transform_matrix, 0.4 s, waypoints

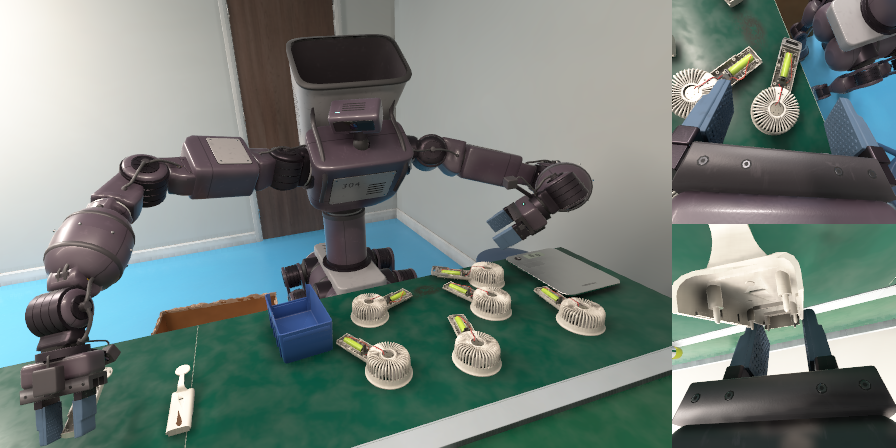R 813 -668 69, 56 0 -83, 10 99 6, 36. L 602 232 143, -40 -68 -62, -87 48 3, 94. Camera 1324 -365 522, -91 23 -36, 27 96 -7
right matrix: -0.826 0.096 0.556 0.813 0.115 0.993 0.000 -0.668 -0.552 0.064 -0.831 0.069; gripper: 0.036
left matrix: -0.281 -0.874 -0.396 0.602 -0.556 0.484 -0.675 0.232 0.782 0.030 -0.623 0.143; gripper: 0.094

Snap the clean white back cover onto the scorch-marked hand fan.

right matrix: -0.858 0.334 0.390 0.779 0.469 0.819 0.330 -0.583 -0.210 0.466 -0.859 0.145; gripper: 0.033
left matrix: -0.024 -0.944 -0.329 0.609 -0.646 0.266 -0.716 0.197 0.763 0.195 -0.616 0.180; gripper: 0.064
